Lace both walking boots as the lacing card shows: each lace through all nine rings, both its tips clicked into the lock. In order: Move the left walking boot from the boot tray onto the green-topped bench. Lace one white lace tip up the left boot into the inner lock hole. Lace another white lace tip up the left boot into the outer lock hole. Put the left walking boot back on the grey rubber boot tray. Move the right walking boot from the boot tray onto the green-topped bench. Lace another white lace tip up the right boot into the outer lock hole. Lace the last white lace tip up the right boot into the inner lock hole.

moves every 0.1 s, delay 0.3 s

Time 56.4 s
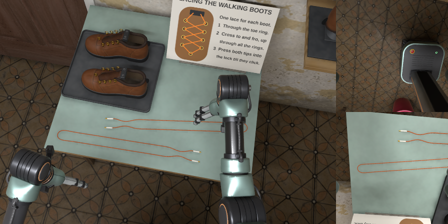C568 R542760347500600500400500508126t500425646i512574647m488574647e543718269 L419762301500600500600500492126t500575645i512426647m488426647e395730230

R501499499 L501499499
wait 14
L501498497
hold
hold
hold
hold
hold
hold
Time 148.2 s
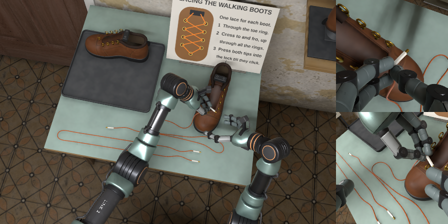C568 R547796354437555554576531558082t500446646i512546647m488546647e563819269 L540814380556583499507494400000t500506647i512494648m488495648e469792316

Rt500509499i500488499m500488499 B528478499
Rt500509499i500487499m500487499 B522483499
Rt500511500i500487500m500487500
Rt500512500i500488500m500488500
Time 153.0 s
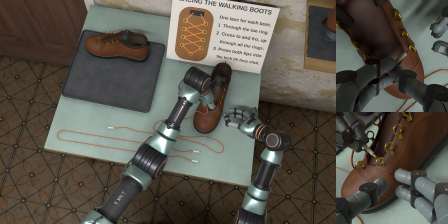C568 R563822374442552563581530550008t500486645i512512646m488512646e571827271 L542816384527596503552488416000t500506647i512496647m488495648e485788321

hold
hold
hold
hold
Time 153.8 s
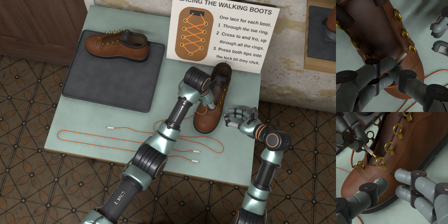C568 R563822374442552563581530550008t500486645i512512646m488512646e571827271 L542816384527596503552488416000t500506647i512496647m488495648e485788321

hold
hold
Lt500493497
hold
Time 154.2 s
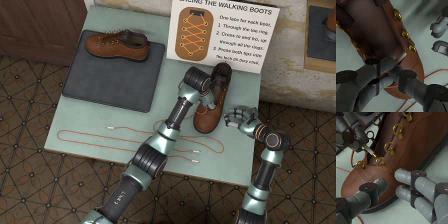C568 R563822374442552563581530550008t500486645i512512646m488512646e571827271 L542816384527596503552488416000t500506647i512496647m488495648e485788321

hold
R502493496 L496497499498500501500
R505486492 L492494498497501502500
R510476487 L486489498495501503500
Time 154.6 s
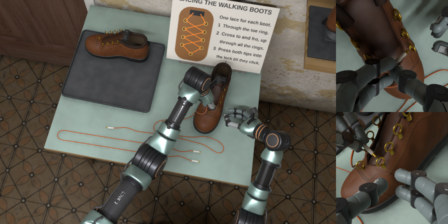C568 R563822374442552563581530550008t500486645i512512646m488512646e571827271 L542816384527596503552488416000t500506647i512496647m488495648e485788321

R514468482 L483487498493502504500
R517462479 L484487499493502503500
R517462479 L487491498495501502500
R515465481 L492495497m500506498
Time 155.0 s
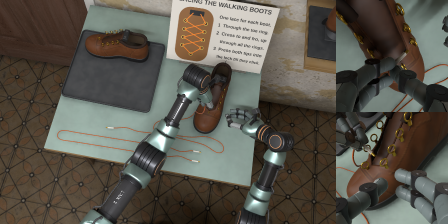C568 R565818372442552563581530550008t500486645i512512646m488512646e573826271 L540814384524597499552486416000t500506647i512496647m488495648e484784322

R512472484 L496498498499500501500i500505498
R507481490 L498500498m500506497
R503490495
Lt500492496
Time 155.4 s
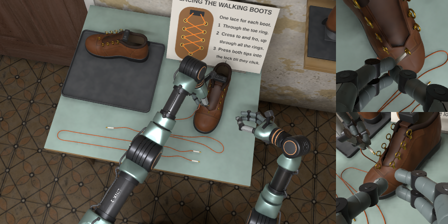C568 R572801362442552563581530550008t500486645i512512646m488512646e583822269 L535810384520598491551482416000t500506647i512496647m488495648e482774324

hold
R500499499 Li500506498
hold
hold
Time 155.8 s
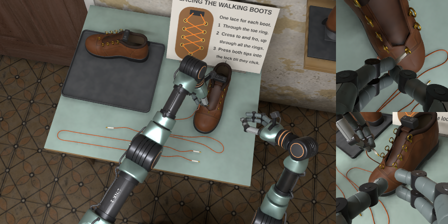C568 R574798360442552563581530550008t500486645i512512646m488512646e585820269 L535810384519598491551482416000t500505646i512496647m488495647e481773324

R499499499
hold
L498499497
hold
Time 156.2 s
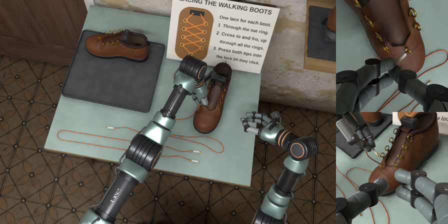C568 R574798360442552563581530550008t500486645i512512646m488512646e585820269 L535810384519598491551482416000t500505646i512496647m488495647e481773324

hold
hold
Rt500497501i500504501m500503501
Rt500485505i500517505m500517505
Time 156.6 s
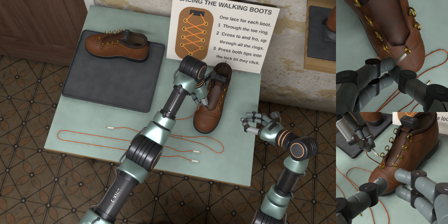C568 R574798360442552563581530550008t500486645i512512646m488512646e585820269 L534810384519598491551482416000t500505646i512496647m488495647e482774324

Rt500465507i500532506m500530506
Rt500449501i500545503m500545503
Rt500459497i500537498m500538498
Rt500474495i500523497m500525497
